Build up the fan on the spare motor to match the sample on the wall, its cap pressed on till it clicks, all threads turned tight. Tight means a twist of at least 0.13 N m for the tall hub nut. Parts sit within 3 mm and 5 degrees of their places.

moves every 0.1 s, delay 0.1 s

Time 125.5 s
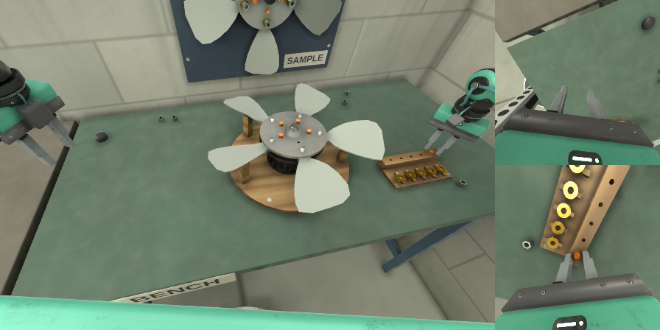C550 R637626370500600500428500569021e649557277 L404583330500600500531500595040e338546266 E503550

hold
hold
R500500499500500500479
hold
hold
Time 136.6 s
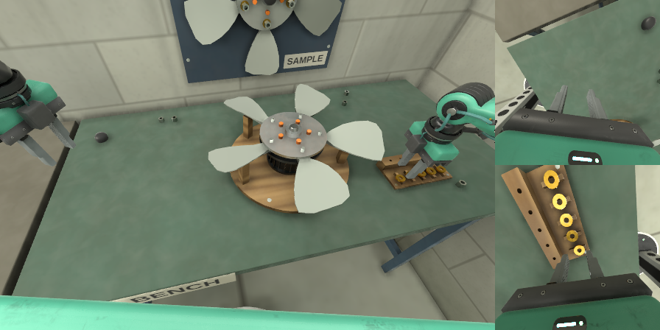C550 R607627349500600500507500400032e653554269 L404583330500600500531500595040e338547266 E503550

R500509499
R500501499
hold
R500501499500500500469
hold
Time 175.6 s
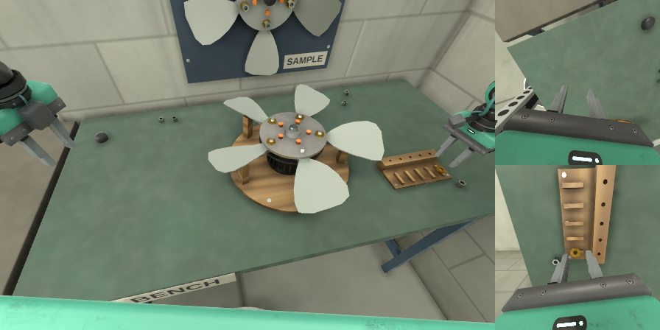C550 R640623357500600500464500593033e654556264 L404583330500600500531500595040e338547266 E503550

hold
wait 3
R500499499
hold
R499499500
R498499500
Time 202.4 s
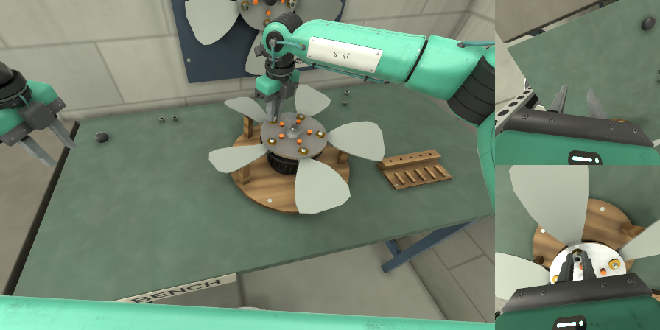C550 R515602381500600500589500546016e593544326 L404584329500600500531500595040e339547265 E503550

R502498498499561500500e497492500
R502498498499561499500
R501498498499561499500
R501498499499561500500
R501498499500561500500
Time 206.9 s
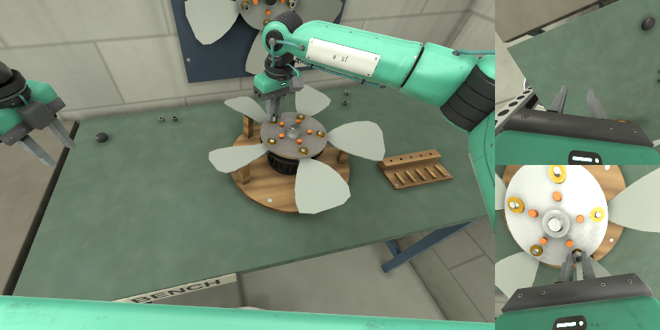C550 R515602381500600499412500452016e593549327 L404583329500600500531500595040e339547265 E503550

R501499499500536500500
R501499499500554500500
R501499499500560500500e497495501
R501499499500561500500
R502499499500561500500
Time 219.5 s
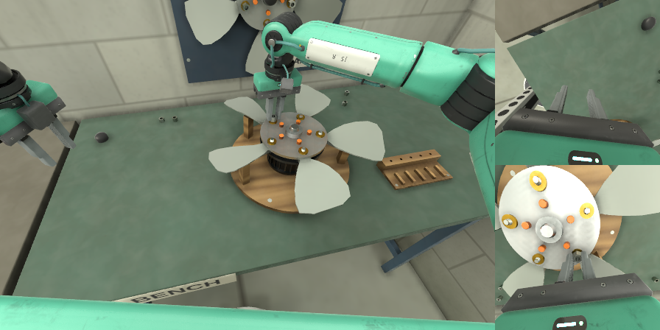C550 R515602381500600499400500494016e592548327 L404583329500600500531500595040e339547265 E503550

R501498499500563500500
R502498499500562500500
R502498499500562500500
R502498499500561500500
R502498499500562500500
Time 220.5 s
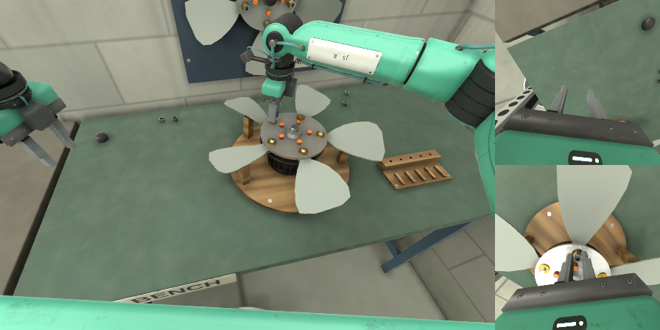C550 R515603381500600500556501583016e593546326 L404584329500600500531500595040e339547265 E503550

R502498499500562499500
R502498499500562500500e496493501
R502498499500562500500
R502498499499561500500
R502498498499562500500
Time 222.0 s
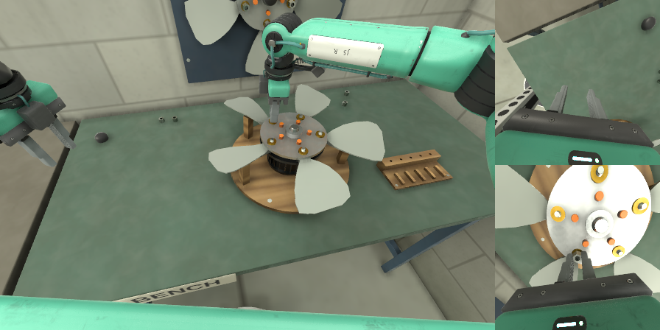C550 R515603381500600500499500400016e592540326 L404584329500600500531500595040e338547265 E503550

hold
R501497499500501500510 L505505513500483500500
R501496499 L509511528500466500500
R501487499 L512514536500458500500
R505481498 L511514536500458500497
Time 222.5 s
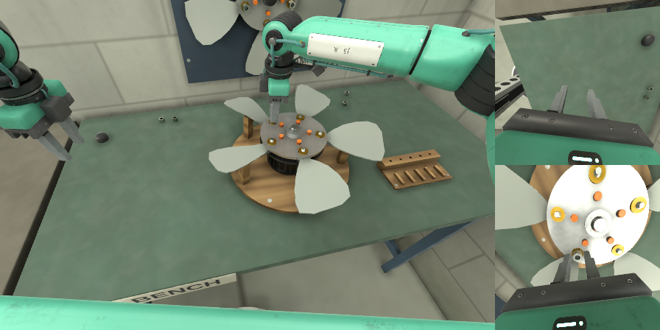C550 R515601381500600500498500400026e592539326 L407587339500600500493500600040e341545273 E503550

R521479492 L511514535500458500500e514493532
R540484486 L511514535501458500500e515493531
R551489484 L512513535501458501500e516494531
R553492484 L512513535501458501500e517496531
R552494485 L510514535501457500500e518497530
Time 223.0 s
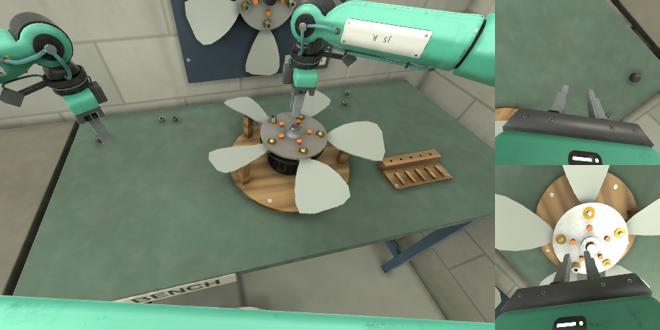C550 R534593375500600500498500400026e609535317 L412595358500600499426500567037e349542289 E503550

R551494485 L510514535501458500500e519497529
R551493484e536498473 L510514535501458500500
R552493484 L511513536501458500497
R553494484 L511513536500457500500
R552494485 L510514535500457501500
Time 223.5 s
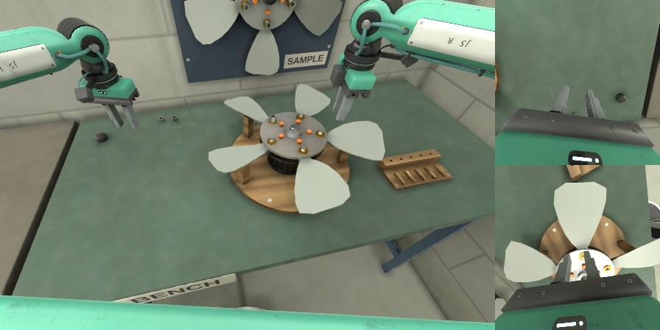C550 R561590368500600500498500400026e629535302 L417603377501600499400501497034e359541304 E503550

R551494485 L510514535501458501500
R551493484 L510514536501458500500e527501527
R551493484 L510514535501458500500e529504528
R552493485 L510513535501458500497e530506527
R551494485500500500500 L510514535501458500500e532509527
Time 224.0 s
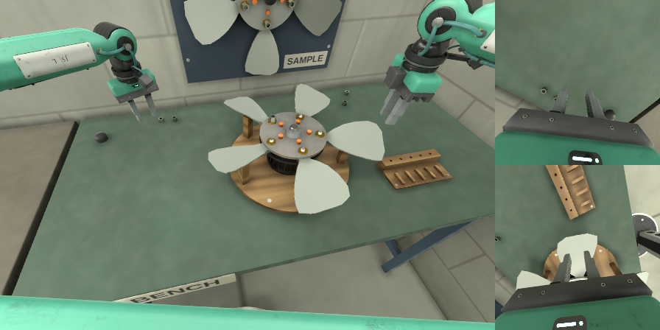C550 R588587360500600500498500400026e643538284 L423611395500600499430500429031e373543317 E503550

R550494485 L510514535501458500500e534509526
R551494484 L510514535500458501500e538511526
R551493485 L509514535500458501500e541511525
R551493485 L509514535501458500500
R547494486 L508513532501461500500
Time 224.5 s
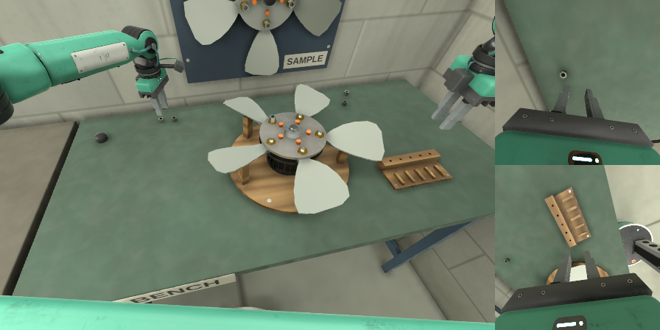C550 R614584353500600500498500400026e652541267 L428618414500600499499499400031e391548329 E503550

R529496490 L506512520501475500500
L502510507
R499498499 L498508500
L497504498
L499501499
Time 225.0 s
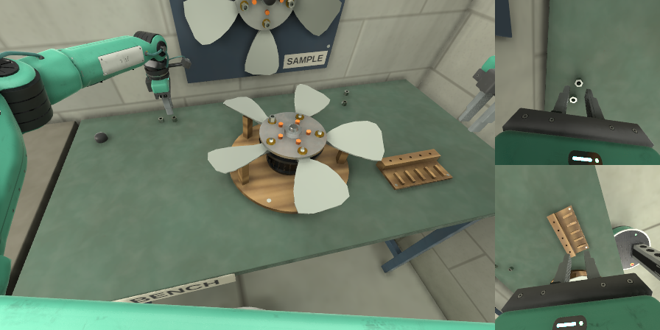C550 R622583351500600500498500400026e654543263 L430624420500600500521500402031e398552333 E503550

L500499499
hold
hold
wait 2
R498498499
R497498499 L498499499
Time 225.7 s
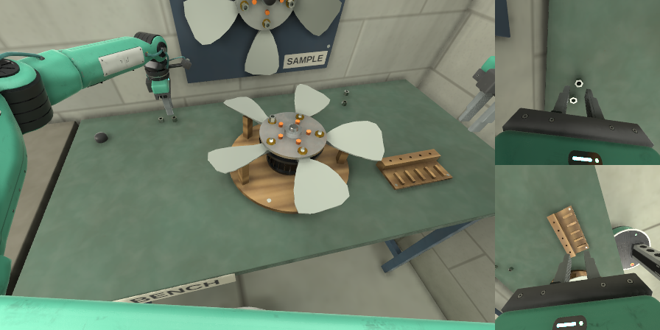C550 R622583351500600500497500400026e653543263 L430624420500600500521500402031e398552333 E503550

R497498499
hold
R498499499
hold
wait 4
L502507498500511500500
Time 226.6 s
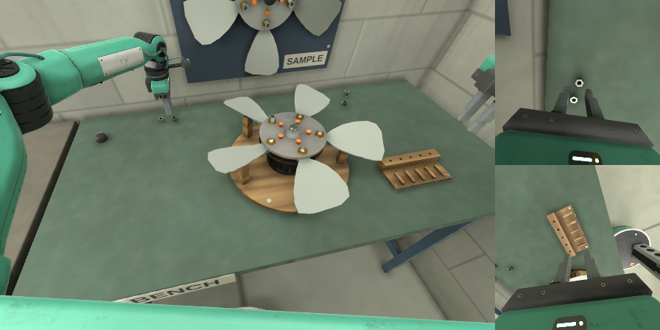C550 R621583351500600500497500400026e653543263 L429624420500600500521500402031e398552333 E503550

L504515497500520500500
L504521497500519500500
L502521498500511500500
L500514498500505500500
L499506498500502500469
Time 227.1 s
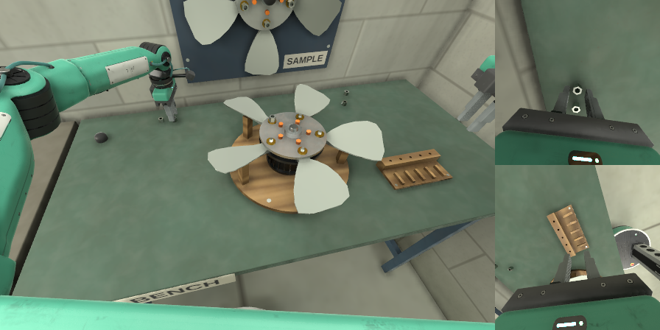C550 R621583351500600500497500400026e653543263 L431632419500600500497500400031e400557333 E503550

L499500499
hold
hold
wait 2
L499492499
L500482498
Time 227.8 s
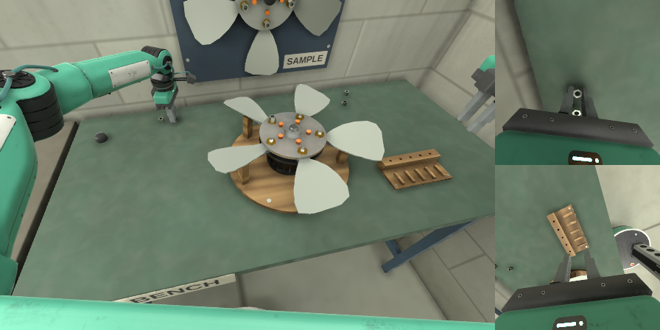C550 R621583351500600500497500400026e653543263 L431633419500600500496500400016e400557333 E503550

L506467496
L514458494
L527457491
L538465487
L543471485
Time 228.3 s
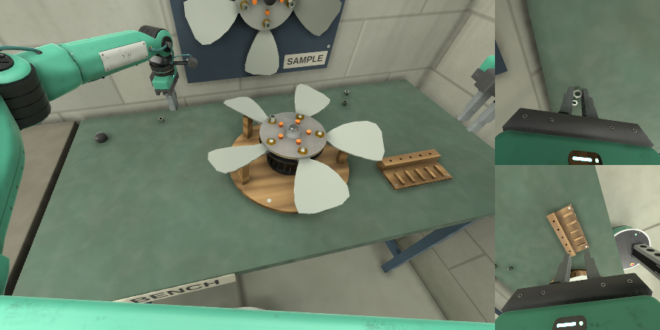C550 R621583351500600500497500400026e653543263 L439616417500600500496500400016e399547333 E503550

L544472484
L544473484
L545473484
L544474485e523485504
L546476484e525486504
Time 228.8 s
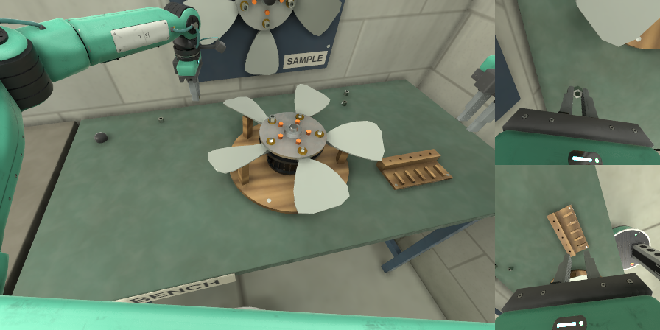C550 R621583351500600500497500400026e653543263 L462602409500600500496500400016e407538334 E503550

L548480484e527490504
L548485483e529493505
L549490483e532495505
L550494483500500499500e534497505
L550497483
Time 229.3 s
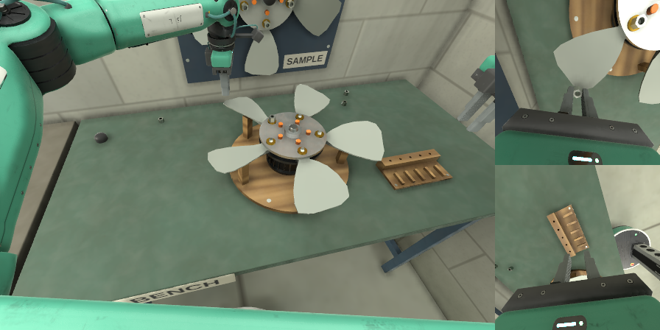C550 R621583351500600500497500400026e653543263 L488594401500600500496500400016e422533336 E503550

L550497483
L551497482
L551497482
L550497482
L550497482
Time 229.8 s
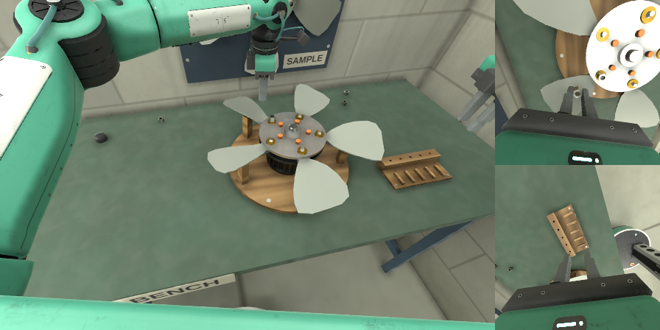C550 R621583351500600500497500400026e653543263 L514593392500600500496500400016e440533337 E503550

L550497483
L547498484
L529503489
L510507495
L498507499
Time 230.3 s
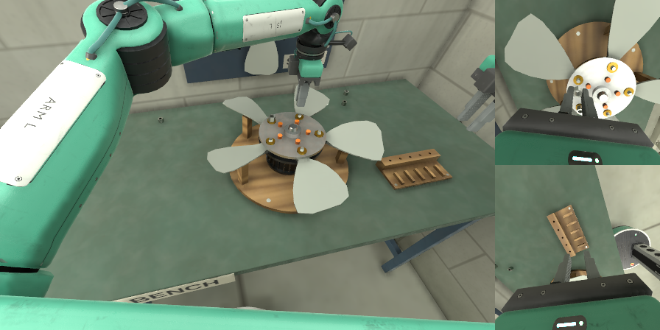C550 R621583351500600500497500400026e652543264 L535593385500600500496500400016e456534335 E503550

L497504499
L498501499
hold
hold
hold
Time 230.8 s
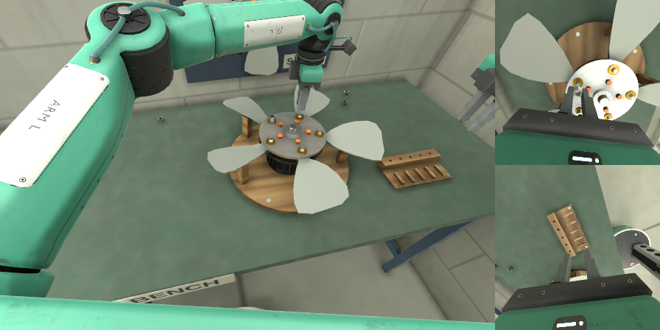C550 R621583351500600500497500400026e653543263 L535595385500600500496500400016e456535335 E503550

hold
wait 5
L500507498
L502513498
L501513498500500501500
L500507499
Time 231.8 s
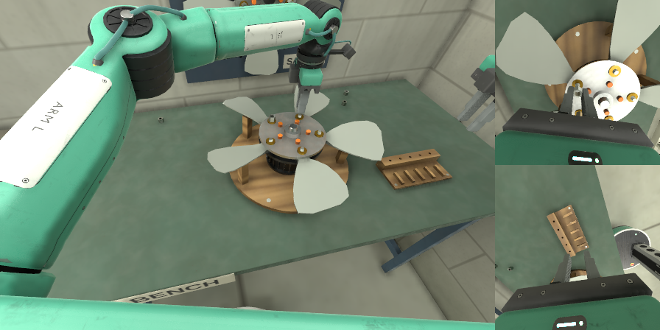C550 R621583351500600500497500400026e653543264 L536599385500600500496500400016e457537335 E503550

L499504499
L498503499
L498502499
hold
hold
L499502499500524499500
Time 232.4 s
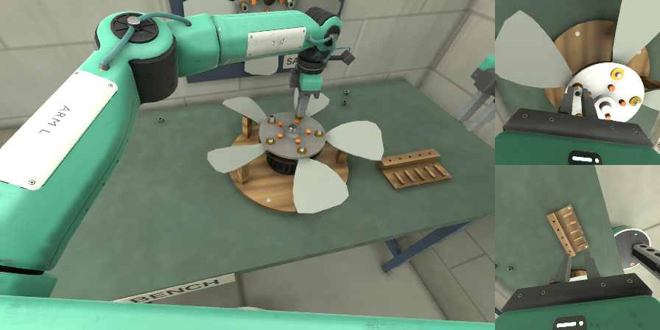C550 R621583351500600500497500400026e653543264 L536601385499600500496500400016e457538335 E503550

L499502499500548499500
L499502499500560500500
L499502499500560500500
L499502499500561500500
L499502499500561500500
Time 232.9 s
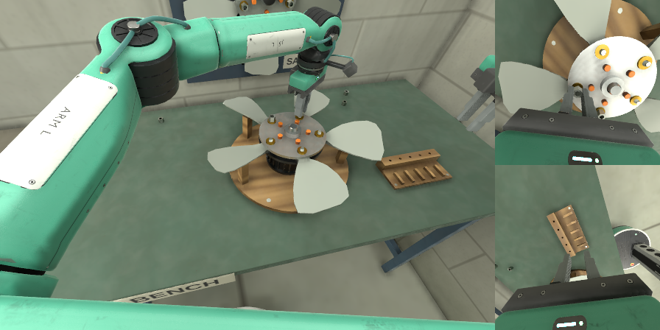C550 R621583351500600500497500400026e653543264 L536601385499600500422500438016e457540336 E503550

L498502499500561500500
L498502499499561500500
L498502499499561500500
L499502498500561500500
L499502499500561500500
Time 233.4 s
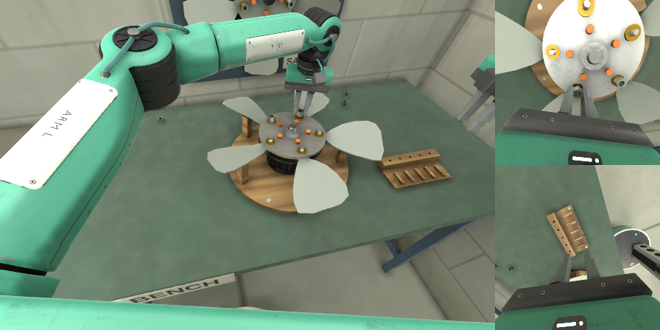C550 R621583351500600500497500400026e653543264 L536601385499600500408499540016e456543336 E503550

L499502499499562500500
L499502499500562500500
L498502499500561500500
L498502499499561500500
L498502499499561500500
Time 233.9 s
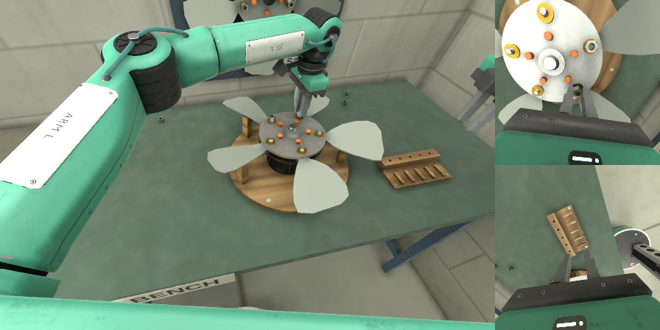C550 R621583351500600500497500400026e653543264 L536601385499600500493500600016e456545336 E503550

L498502499500561500500
L499502499500560500500
L499502499499561500500
L499502499499562500500
L499502499500561500500
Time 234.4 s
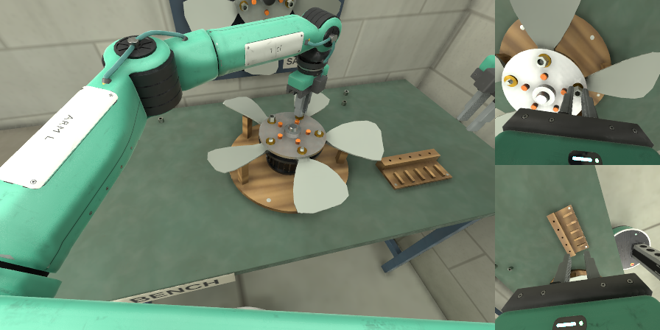C550 R621583351500600500497500400026e653543264 L536601385500600500585500552016e456546337 E503550

L499502499500561500500
L499502499500562501500
L499502499500557501500
L499502499500536500500
L499502499500515500500
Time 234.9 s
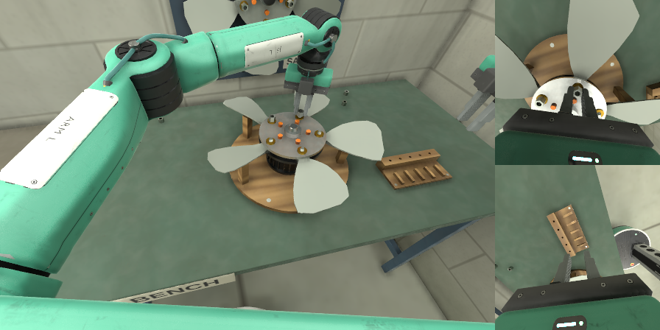C550 R621583351500600500497500400026e653543264 L536601385500600500589500454016e456547337 E503550

hold
hold
L499502499500500500510
L499502499500500500508
hold
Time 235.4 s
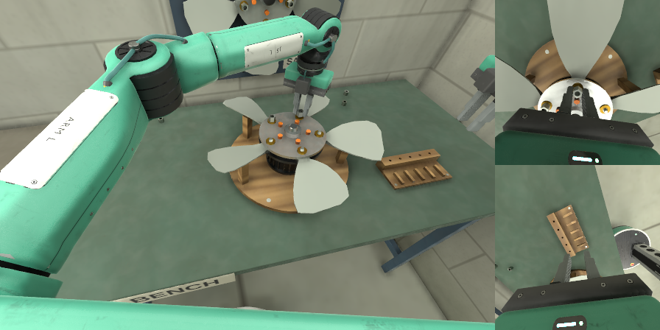C550 R621583351500600500497500400026e653543264 L536602385500600500586500449026e456548337 E503550

hold
L498498498500496500500
L498498498500476500500
L499499499500454500500
L499499499500442500500
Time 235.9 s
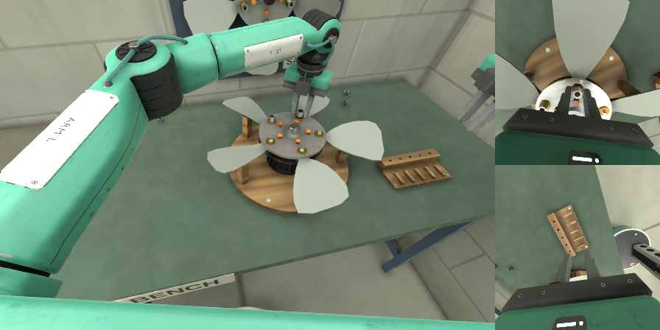C550 R621583351500600500497500400026e653543264 L536601385499600500595501469024e456547337 E503550

L499499499501439500500
L499498499501439500500
L499498498500440500500
L499499498500440500500e504496498
L499499499501439500500
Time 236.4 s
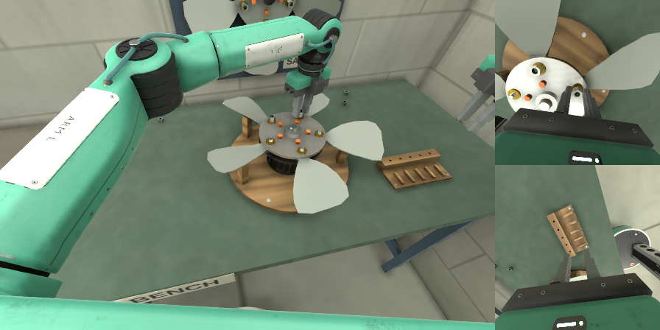C550 R621583351500600500497500400026e653542264 L536601385499600500572501570024e456546336 E503550

L499499499501439500500
L499499498500439500500
L498499499500439500500
L498499499501440500500
L499499499501439500500
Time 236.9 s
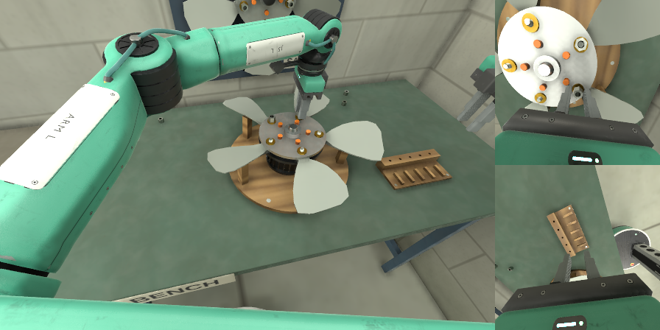C550 R621583351500600500497500400026e653543263 L536602385499600499471500596024e456544336 E503550

L499499499501439500500
L499499499501439500500
L499499498501439500500
L499499498500439499500
L499499499500440499500
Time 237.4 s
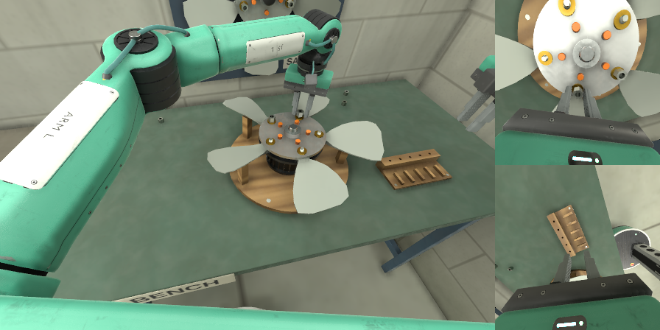C550 R621583351500600500497500400026e653543263 L536602385499600500402499518024e456543336 E503550

L498499499500440500500
L499499498500440500500
L499499498500439500500
L499498499500440500500e506495498
L499498499500440500500
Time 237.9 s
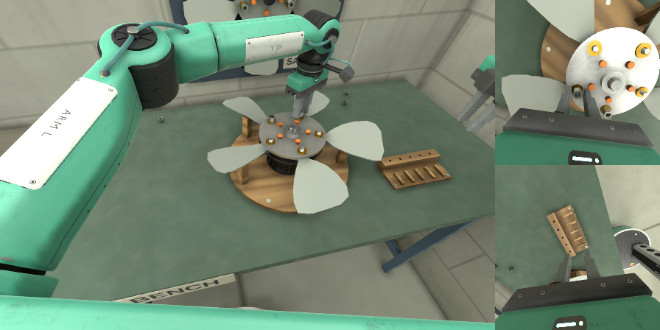C550 R621583351500600500497500400026e653543263 L536602385500600500438500421024e456540336 E503550

L499499499500443500476
L498499498500463500500
L498499499500486500500
hold
L499499499
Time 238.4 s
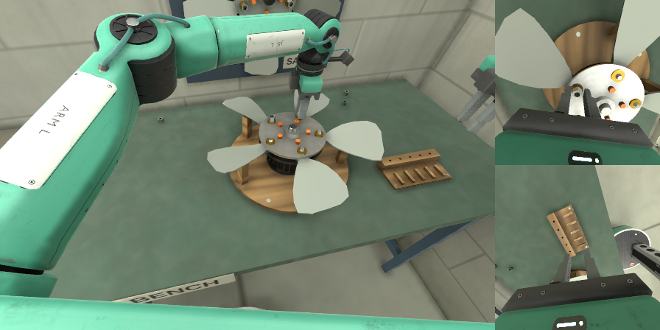C550 R621583351500600500497500400026e653543264 L536602385500600500499500400024e457539335 E503550

hold
L499498498500504500500
L499498498500524500500
L499498498500547500500
L499498498500559500500
